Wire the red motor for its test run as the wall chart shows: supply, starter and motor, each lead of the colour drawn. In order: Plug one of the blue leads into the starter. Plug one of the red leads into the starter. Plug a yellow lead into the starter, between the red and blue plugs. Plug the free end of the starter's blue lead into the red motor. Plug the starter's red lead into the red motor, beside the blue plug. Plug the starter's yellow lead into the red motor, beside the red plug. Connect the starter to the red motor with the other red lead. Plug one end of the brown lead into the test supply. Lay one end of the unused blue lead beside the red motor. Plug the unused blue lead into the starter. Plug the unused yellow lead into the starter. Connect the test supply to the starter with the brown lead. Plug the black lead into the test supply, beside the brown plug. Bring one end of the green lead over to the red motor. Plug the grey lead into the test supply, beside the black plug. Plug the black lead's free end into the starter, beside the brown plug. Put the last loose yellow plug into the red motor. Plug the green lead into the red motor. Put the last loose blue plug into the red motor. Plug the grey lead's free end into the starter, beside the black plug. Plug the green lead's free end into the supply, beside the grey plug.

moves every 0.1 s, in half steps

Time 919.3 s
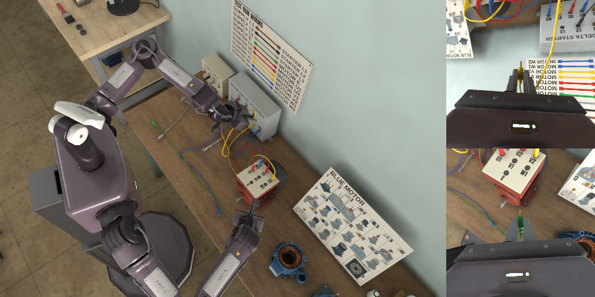C561 R527833360515583554596500472011e472772262 L531784438569567528462500593011e429725473

L543558406e582516422
L541558406
L537560408
L527564420
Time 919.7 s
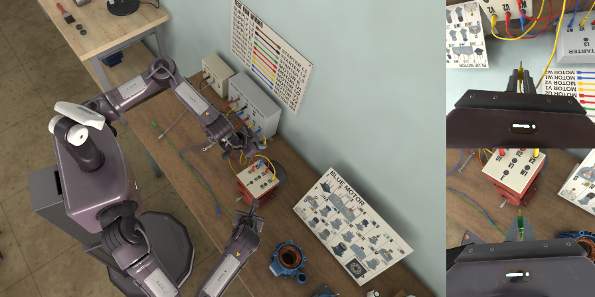C561 R527833360515582554596500472011e472772262 L540798417569567528462500593011e445730456

L516568432501500497500
L499576447
L485580461
L478574473
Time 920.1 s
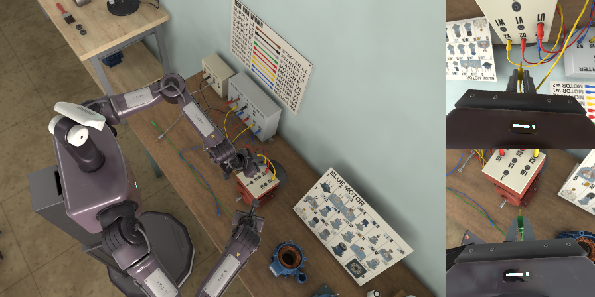C561 R526833360515582554596500472011e472772262 L540816406569566529462500593011e452740445

L478564482
L482546486
L488528493
L492512497
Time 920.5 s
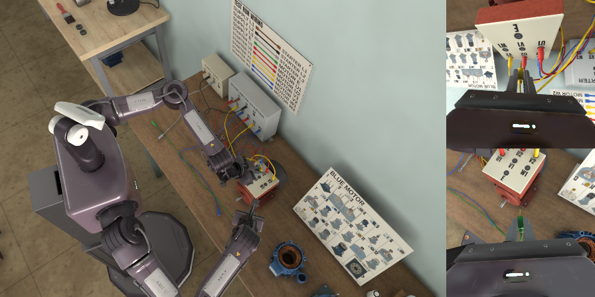C561 R526832360515582554596500472011e472772262 L537825404569566529462500593011e453746443

hold
hold
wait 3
L497496504
hold
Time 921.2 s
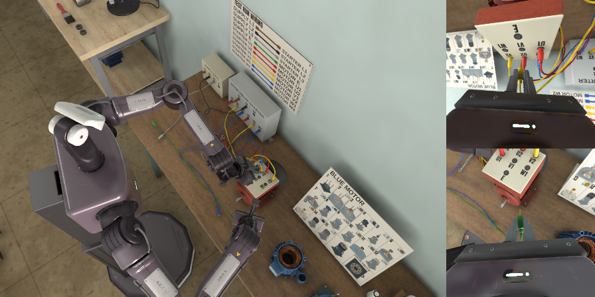C561 R526833360515582554596500472011e472772262 L537825404569566528462500593011e453746443

hold
hold
L496504500498500501500
L497512499
L498518501
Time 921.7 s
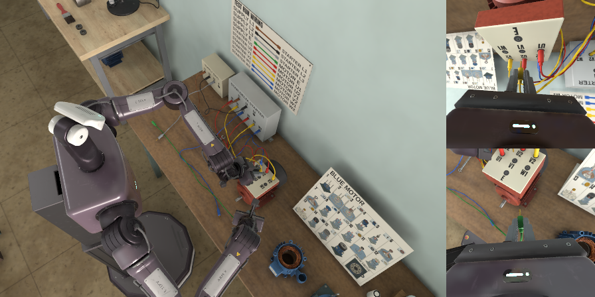C561 R526832360515582554596500472011e472772262 L538827404569567528462500593011e453747443

L496524500501500502500
L496524500e507508488
L496518502
L496514502
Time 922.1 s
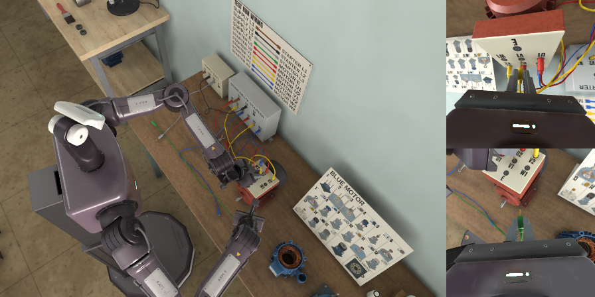C561 R527832360515582554596500472011e472772262 L537832404568567528462500592011e454748441

L496514502
L496510502
L497508499
L497504499498500501500
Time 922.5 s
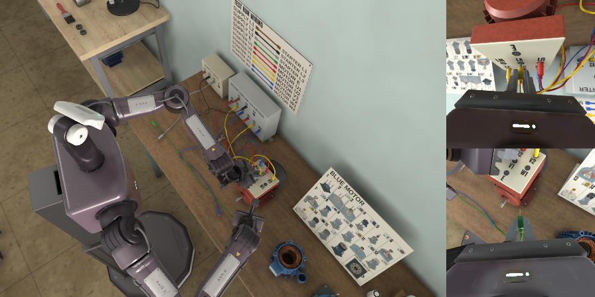C561 R526832360516582554596500472011e472772262 L538834404569567529462500592011e454750441

hold
hold
L496514500
L496526500
L496532500
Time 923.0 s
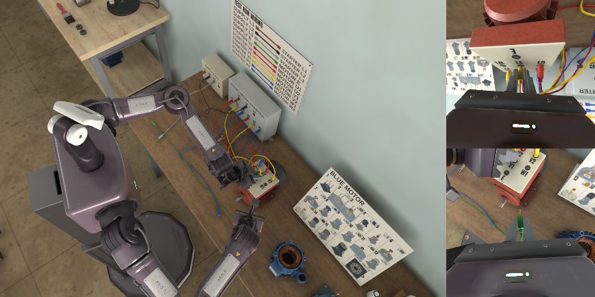C561 R526832360516582554596500472011e472772262 L538836404569566529462500592011e454751440

L496536500
L496532500
L496530500
hold
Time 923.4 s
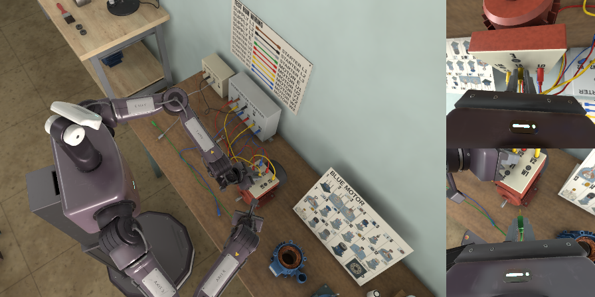C561 R526832360516582554596500472011e472772262 L537837404571564529462500592011e454752440

hold
L496522500
L496514500
L496504500
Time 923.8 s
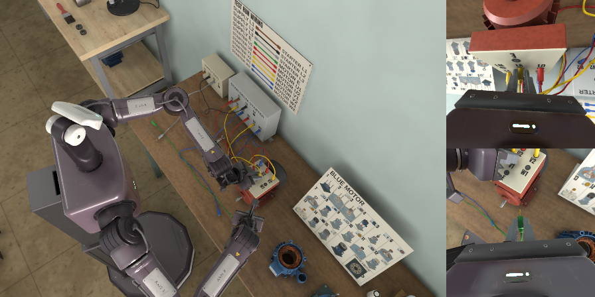C561 R526833360515582554596500472011e472773263 L538837404570565529462500592011e454752440

L496498500
L496496500
hold
hold
